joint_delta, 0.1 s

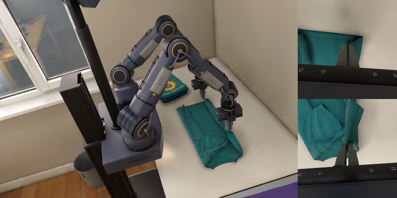R joints -31 55 -41 98 20 38 84, 489 -175 130, 0 0 -100, 99 -11 0, 4. L joints -18 58 -27 96 5 30 88, 491 188 67, 0 0 -100, 100 0 0, 2. Torso joints 594. Base. Camera 106 -989 1048, 4 80 -60, 96 -20 -20

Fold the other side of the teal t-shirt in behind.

R491495499545515466516497 L496493499525501483499498 B500500500
